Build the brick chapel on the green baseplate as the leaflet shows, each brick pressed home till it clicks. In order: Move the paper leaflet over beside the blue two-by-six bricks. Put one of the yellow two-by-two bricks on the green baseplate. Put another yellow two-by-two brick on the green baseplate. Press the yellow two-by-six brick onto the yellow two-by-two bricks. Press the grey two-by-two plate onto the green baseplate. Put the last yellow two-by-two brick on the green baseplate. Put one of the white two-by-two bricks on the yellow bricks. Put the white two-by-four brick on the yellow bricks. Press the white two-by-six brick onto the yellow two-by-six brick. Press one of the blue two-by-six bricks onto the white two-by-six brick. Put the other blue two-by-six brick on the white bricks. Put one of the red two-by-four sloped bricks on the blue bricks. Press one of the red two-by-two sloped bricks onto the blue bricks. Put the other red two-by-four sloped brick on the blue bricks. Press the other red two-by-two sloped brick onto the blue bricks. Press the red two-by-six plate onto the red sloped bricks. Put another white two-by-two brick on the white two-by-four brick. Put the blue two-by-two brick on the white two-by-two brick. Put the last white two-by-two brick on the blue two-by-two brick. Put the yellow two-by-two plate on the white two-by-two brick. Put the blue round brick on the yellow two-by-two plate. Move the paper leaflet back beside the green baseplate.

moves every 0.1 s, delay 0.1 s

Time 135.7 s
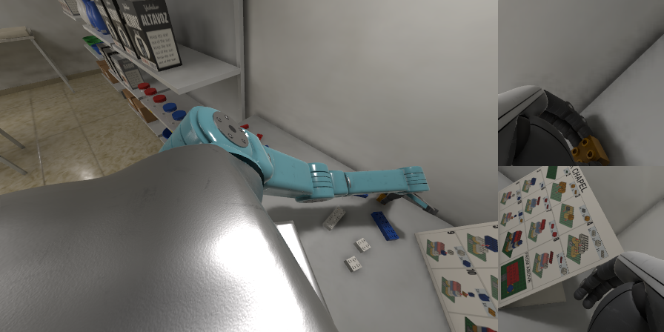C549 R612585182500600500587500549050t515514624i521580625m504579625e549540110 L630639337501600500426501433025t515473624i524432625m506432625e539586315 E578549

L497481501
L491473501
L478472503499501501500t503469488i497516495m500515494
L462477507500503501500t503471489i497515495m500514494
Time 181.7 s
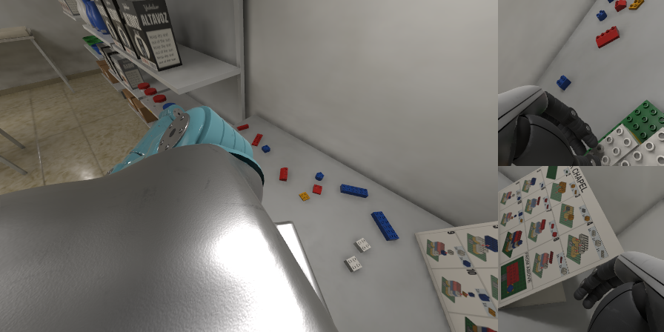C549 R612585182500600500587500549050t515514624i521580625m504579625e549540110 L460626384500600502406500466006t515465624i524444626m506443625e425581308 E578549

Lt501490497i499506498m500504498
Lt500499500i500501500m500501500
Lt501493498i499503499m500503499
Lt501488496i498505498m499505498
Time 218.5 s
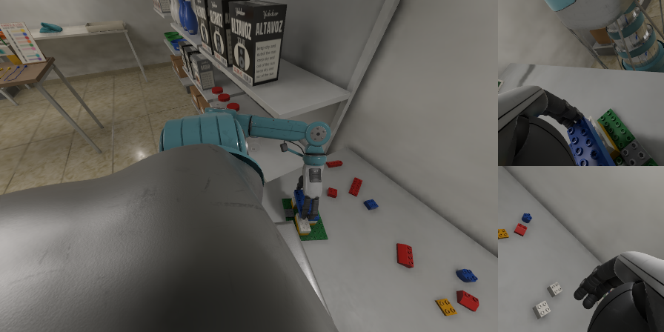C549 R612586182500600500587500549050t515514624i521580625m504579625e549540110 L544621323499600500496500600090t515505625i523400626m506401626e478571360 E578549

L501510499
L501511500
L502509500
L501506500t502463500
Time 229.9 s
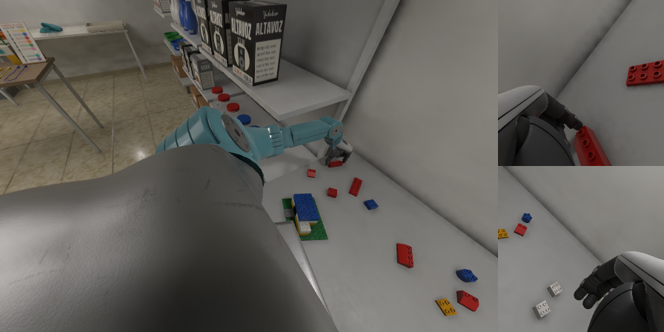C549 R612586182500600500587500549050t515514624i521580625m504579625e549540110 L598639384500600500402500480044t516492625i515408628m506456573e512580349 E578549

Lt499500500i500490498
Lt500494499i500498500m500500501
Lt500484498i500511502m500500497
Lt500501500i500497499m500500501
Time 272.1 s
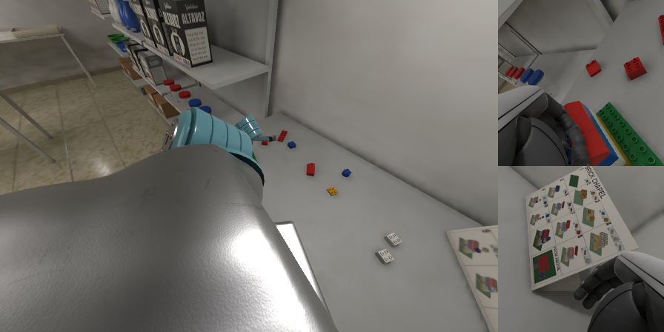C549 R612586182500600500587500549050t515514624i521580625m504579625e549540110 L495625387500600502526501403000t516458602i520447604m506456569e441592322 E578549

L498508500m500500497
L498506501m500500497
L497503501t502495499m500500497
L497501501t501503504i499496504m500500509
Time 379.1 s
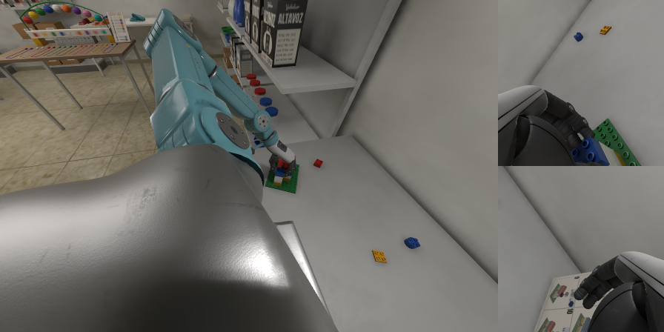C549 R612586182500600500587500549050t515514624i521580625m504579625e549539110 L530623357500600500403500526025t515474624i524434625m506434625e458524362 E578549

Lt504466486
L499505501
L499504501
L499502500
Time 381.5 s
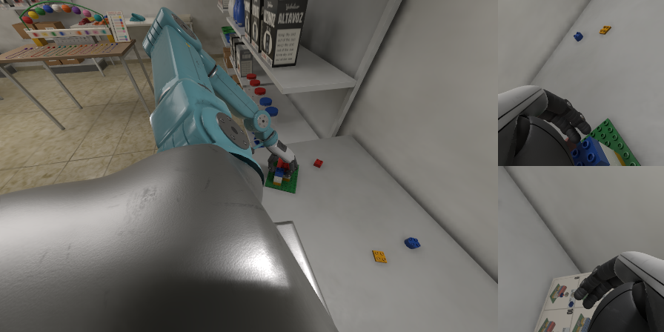C549 R612585182500600500587500549050t515514624i521580625m504579625e549539110 L529623357500600500403500526045t515483624i524424626m506423625e458523362 E578549

L500487500
L500481500
L500479500
L500481500
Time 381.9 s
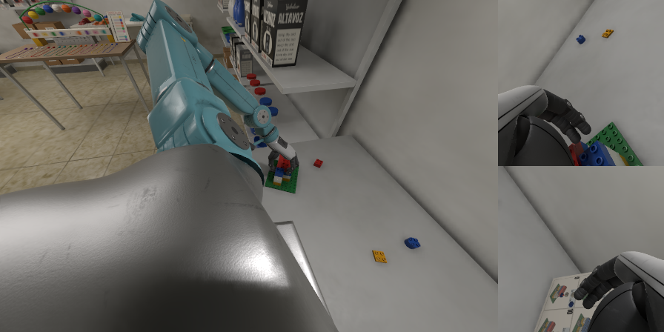C549 R612585182500600500587500549050t515514624i521580625m504579625e549539110 L529618357500600500403500526045t515483624i524424626m506423625e456520360 E578549

L500487500
hold
hold
L501500501
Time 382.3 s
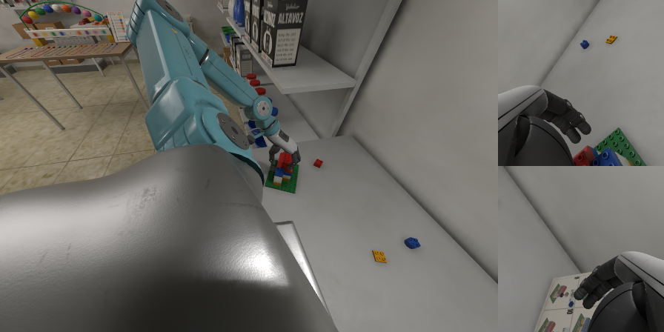C549 R612585182500600500587500549050t515514624i521580625m504579625e549539110 L529612357500600500403500526045t515483624i524424626m506423625e454516358 E578549

hold
L500500500t505497501i500496500
Lt528484499i501478498m500487502
Lt549463487i502455489m500461500
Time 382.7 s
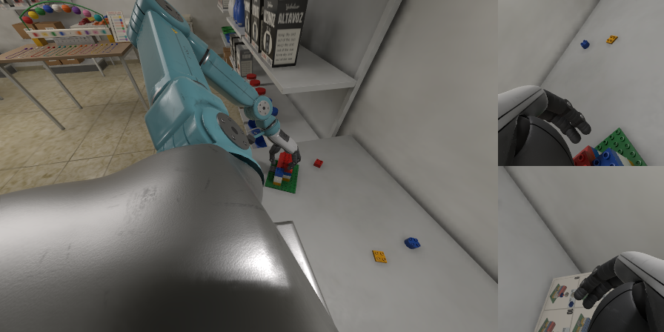C549 R612585182500600500587500549050t515514624i521580625m504579625e549539110 L529612357500600500403500526045t516483624i524423626m506423625e454516358 E578549

Lt548443469i502446479m499439488
Lt522434456i501456474m498441477
Lt495446460m498463477
Lt485469477m499484486
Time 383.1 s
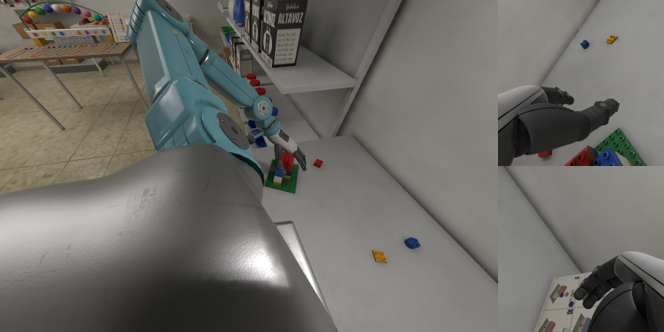C549 R612585182500600500587500549050t515514624i521580625m504579625e549539110 L529612357500600500403500526049t573429598i526367607m505364617e454516358 E578549

Lt489488493i500499499m500497496
Lt495502505i501506507m500525517
Lt492511514i502519517m500581518
Lt483518516i502525518m501606479
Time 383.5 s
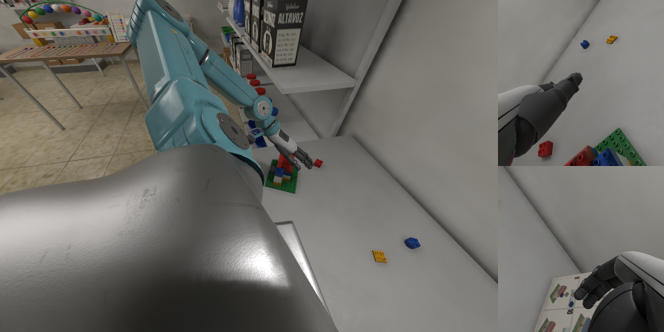C549 R612585182500600500587500549050t515514624i521580625m504579625e549539110 L529612357500600500403500526027t559399577i527359600m504354609e454516358 E578549

Lt475518513i502519512m501580442
Lt478510506i502508505
Li501503502
Lt489506500i500503502m500499493
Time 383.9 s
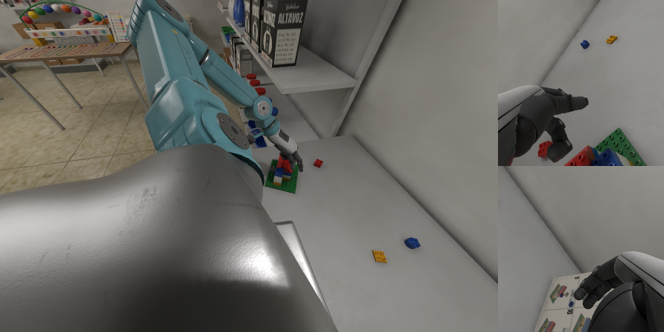C549 R612585182500600500587500549050t515514624i521580625m504579625e549539110 L529612357500600500403500526000t542415596i530382618m505460568e454516358 E578549

Lt497506496i499507503m500500497
L504500498500501500500t499511499
L510500494500502500500t499506501
L519500488500503500500t499503500e522495507
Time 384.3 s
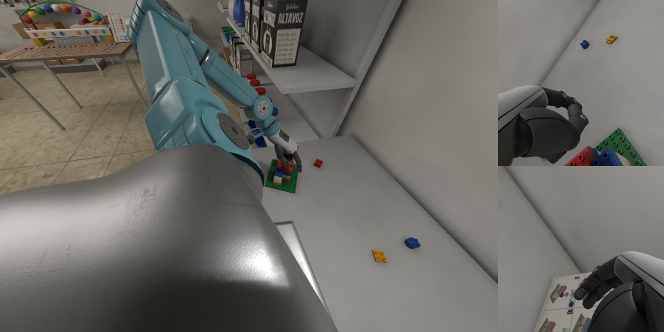C549 R612585182500600500587500549050t515514624i521580625m504579625e549539110 L530612356500600500404500526000t533419594i529389621m505460564e455516359 E578549

L529500482500504500500i500501500e534494510
L537500477500506501500e538501512
L543500472500507501500e537514513
L546500470500508500500e528531514
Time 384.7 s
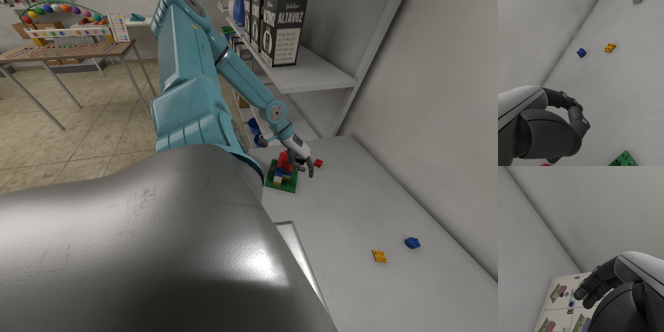C549 R612585182500600500587500549050t515514624i521580625m504579625e549539110 L541612349499600500405499533000t532422594i529390621m505460564e467515363 E578549

L546500471500507499500e517555513
L544499474501506499500
L542499475501506500500e515592499
L542499475501507500500e529585489
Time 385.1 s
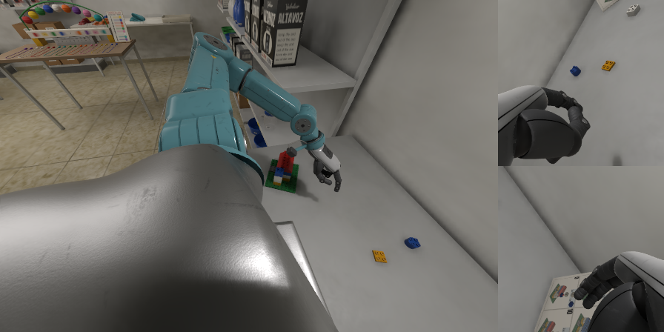C549 R612585182500600500587500549050t515514624i521580625m504579625e549539110 L560612337498600500410498543000t532422594i529390621m505460564e476538368 E578549

L543500468500508500500
L541501463500508500500
L538502458501509500500
L534503455501509500500
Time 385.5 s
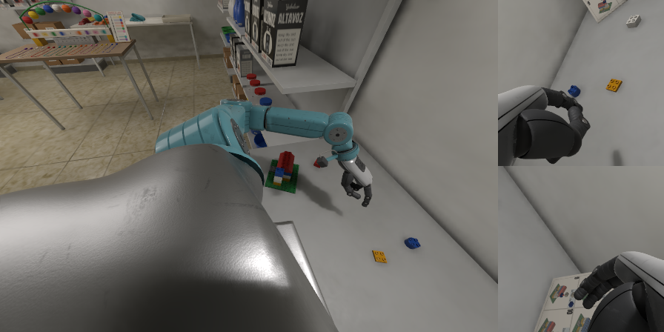C549 R612586182500600500587500549050t515514624i521580625m504579625e549539110 L578613325498600500414498552000t532422594i529390621m505460564e492569361 E578549

L528504452501508500500
L523505449501508500500
L517507447500508499500
L513507447500508499500
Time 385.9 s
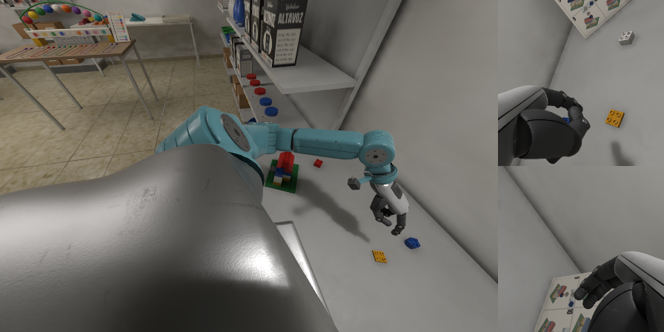C549 R612586182500600500587500549050t515514624i521580625m504579625e549539110 L590614304497600502422496562000t532422594i529390621m505460564e511579350 E578549

L510507446500508500500
L510507446500508500500
L509508446500508500500
L509508446500508500500
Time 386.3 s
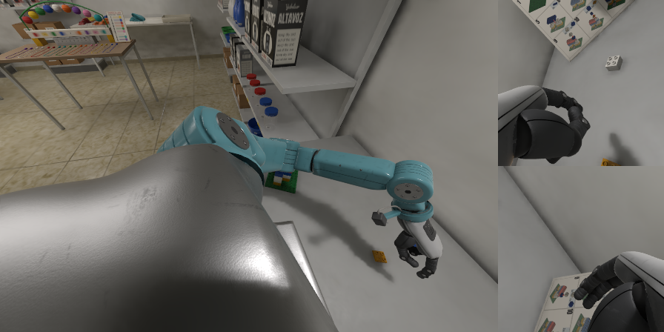C549 R612586182500600500587500549050t515514624i521580625m504579625e549539110 L596618279497600503431496572000t532422594i529390621m505460564e527585334 E578549

L509508445500508500500
L509508447501507500500
L508506452501507499500
L507505459500506499500
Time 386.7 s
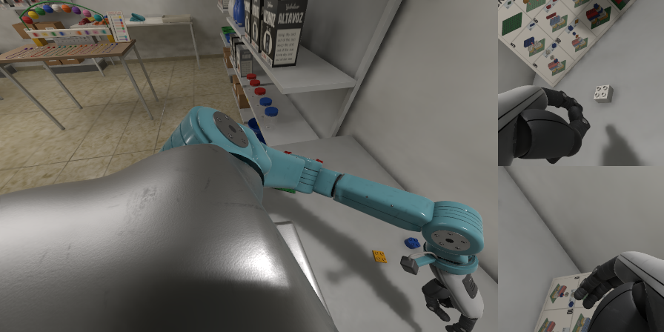C549 R612586182500600500587500549050t515514624i521580625m504579625e549539110 L600621259497600504438495578000t532422594i529390621m505460564e535586322 E578549

L505504470500504500500
L503503480500503500500
L502501491
hold
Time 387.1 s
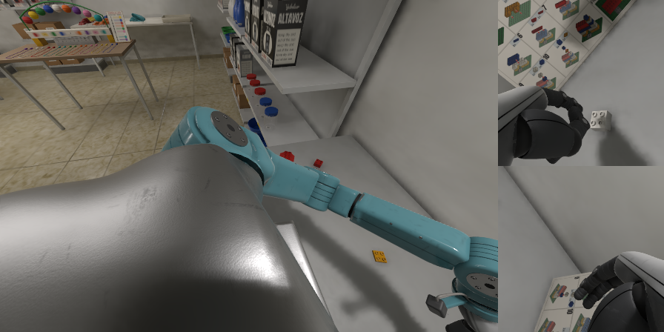C549 R612586182500600500587500549050t515514624i521580625m504579625e549539110 L602623244497600505444494583000t532422594i529390621m505460564e541586311 E578549

L500500500
hold
L500502499
L501509498499500500500
L503518497
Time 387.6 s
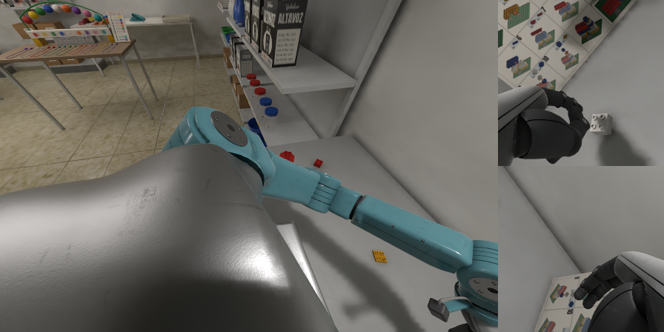C549 R612586182500600500587500549050t515514624i521580625m504579625e549539110 L602624244498600504444495583000t532422594i529390621m505460564e540586311 E578549

L502524498
L501525499
L500521500
L500515500
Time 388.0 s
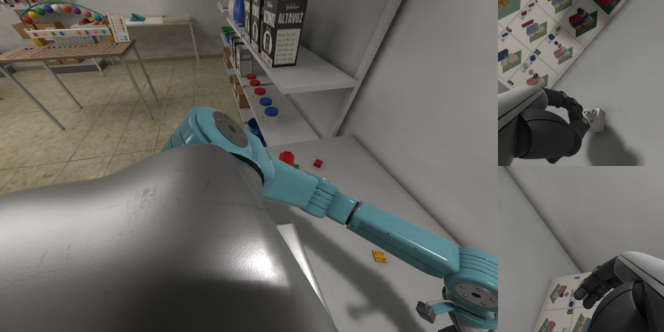C549 R612586182500600500587500549050t515514624i521580625m504579625e549539110 L603632243497600504444495583000t532422594i529390621m505460564e539588309 E578549

L500510500
L500506500
L499503502
L499501504
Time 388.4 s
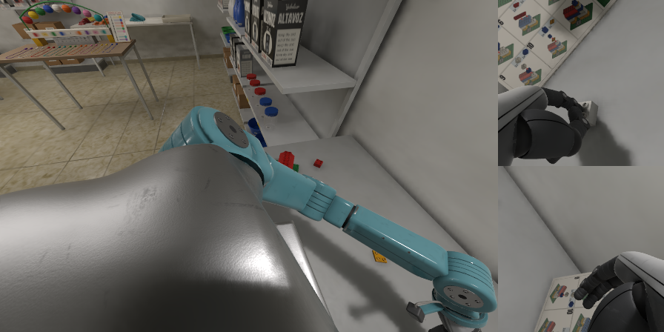C549 R612586182500600500587500549050t515514624i521580625m504579625e549539110 L603637243497600504444495583000t532422594i529390621m505460564e538590308 E578549

L498501511
L496501519
L494501524
L494501525
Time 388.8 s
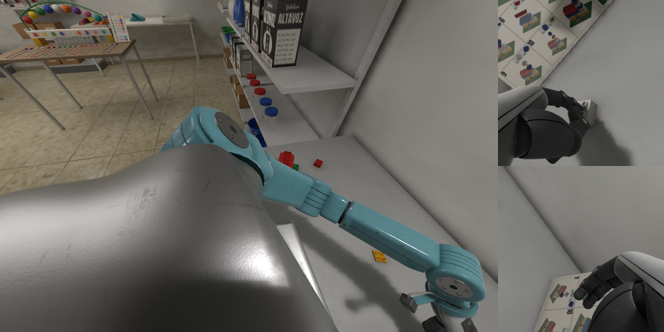C549 R612586182500600500587500549050t515514624i521580625m504579625e549539110 L602637248498600504444496583000t532422594i529390621m505460564e536590312 E578549

L494501525
L495500524i499501501
L497500515
L499499505i499502501
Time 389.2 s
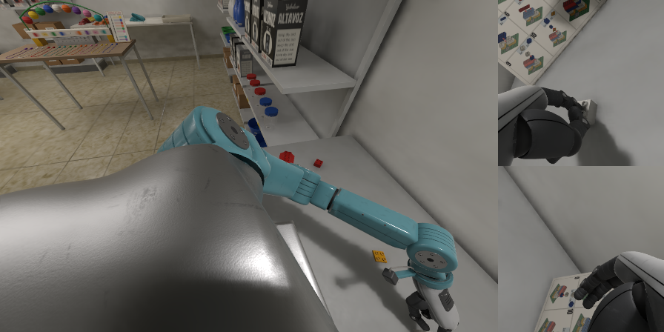C549 R612586182500600500587500549050t515514624i521580625m504579625e549539110 L600637258498600504444496583000t532422594i529389621m505460564e532591320 E578549

L500493500i500502501
L500485500
L500474500
L500469500
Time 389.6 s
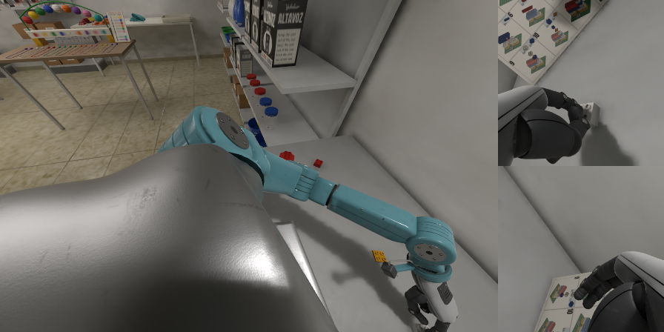C549 R612586182500600500587500549050t515514624i521580625m504579625e549539110 L599634259498600504444496583000t532422594i528391622m505460564e532590321 E578549

L501478500i500499499
L500492500
hold
hold
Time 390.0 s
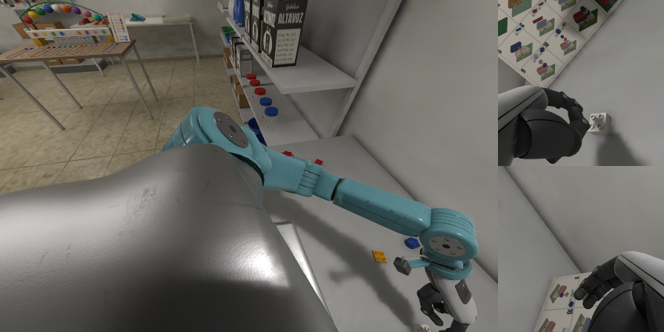C549 R612586182500600500587500549050t515514624i521580625m504579625e549539110 L599625259498600504444495583000t532422594i529390621m505460564e534587323 E578549

hold
Lt500507508i499501501m500501505
Lt497529524i498502502m500499524
Lt491557531i496504503m500474553
Lt487578521m501441554
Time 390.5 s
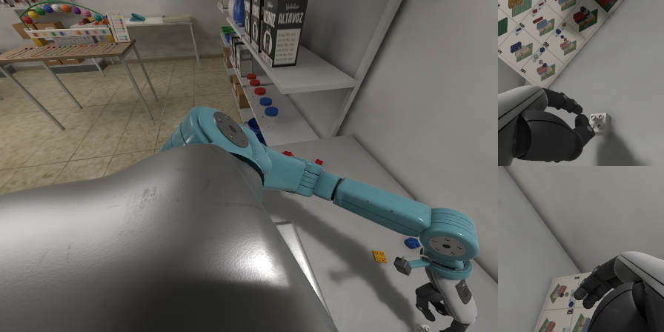C549 R612586182500600500587500549050t515514624i521580625m504579625e549539110 L599625259498600504444495583000t531437610i527391622m505462579e534587323 E578549

Lt486558508m501442535
Lt490539497i499502501m501461510
Li499501500m501480500
hold
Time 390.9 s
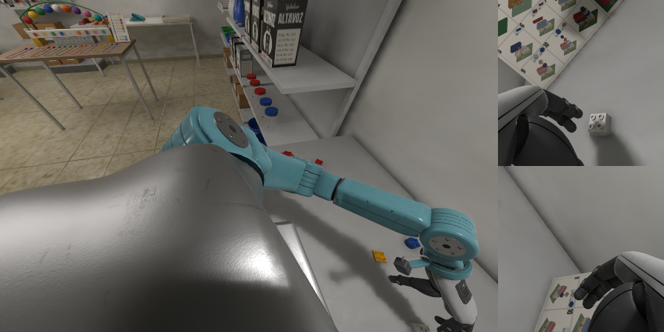C549 R612586182500600500587500549050t515514624i521580625m504579625e549539110 L599625259498600504444495583093t517507625i524394624m506402626e534587323 E578549

hold
Lm500498500
L500499500500499500500t500498501i501500500m500503500
L501495499500498500500t500493501i500506500m500509500
L501490498500496500500t500489501i500509500m500512500
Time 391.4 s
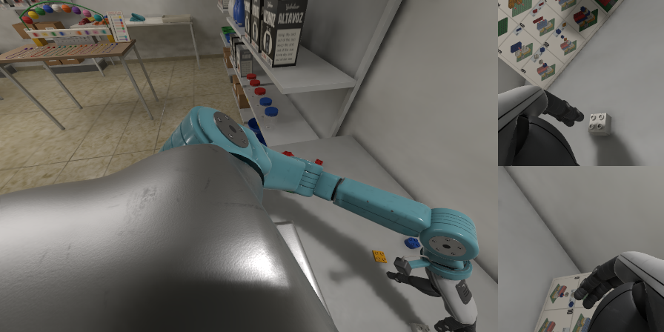C549 R612586182500600500587500549050t515514624i521580625m504579625e549539110 L599625259498600504444495583096t515511623i523399626m507394625e534587323 E578549

L502489495499492500500t500487501m500512500
L503491493499488500500i500508499m500512500
L503494491499486500500i500509499m500512500
L504497490500484499500t499497498i500510500m500512500
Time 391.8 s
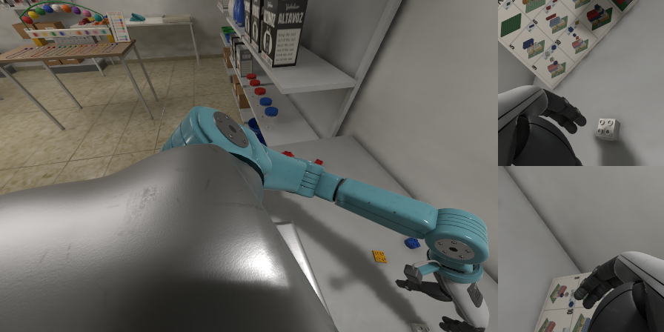C549 R612586182500600500587500549050t515514624i521580625m504579625e549539110 L600621258497600503435496576073t516497626i523409626m507409625e535587321 E578549

L504498490500483499500t499493499i500505500m500505500
L504499490499484499500t500490500i500505500m500504500
L504500490499484499500t500497500m500503500
L504500489500483499500t501487499i500509499m500509498e502504487
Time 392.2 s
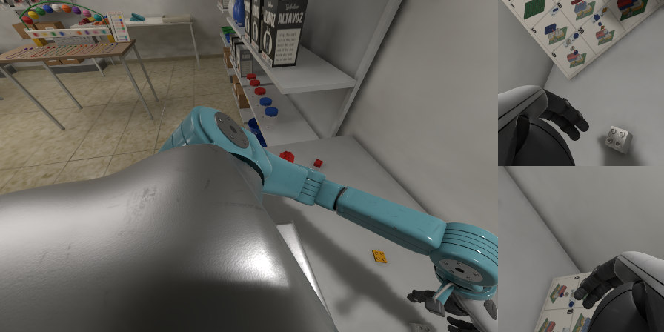C549 R612586182500600500587500549050t515514624i521580625m504579625e549539110 L602620253497600501419497558057t515490625i523418625m507419625e535590317 E578549

L504500489500483499500t500498500i500501500m500501500
L504500490500484499500t500491499i500504500m500503499
L503503490500484499500t500502500i500497500m500496501
L503505490500484499500t500502500
